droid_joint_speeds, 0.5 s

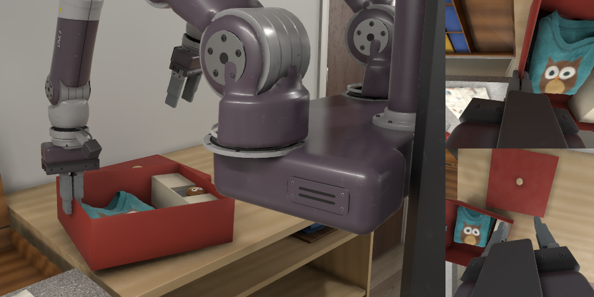R joints -3 31 3 109 10 15 -18, 537 -157 244, 38 6 -92, 19 -98 1, 59. L joints -2 50 9 96 -9 23 -10, 492 189 96, 4 6 -100, -34 -94 -7, 8. Torso joints 877. Base. Camera -289 669 456, 62 -73 -28, -77 -64 -2

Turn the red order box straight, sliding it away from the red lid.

[0.00, 0.00, 0.00, 0.00, 0.00, 0.00, 0.00, 0.37, 0.06, -0.15, 0.15, 0.27, -0.02, -0.22, 0.31, 0.93, 0.000, 0.000, 0.000, 0.000]
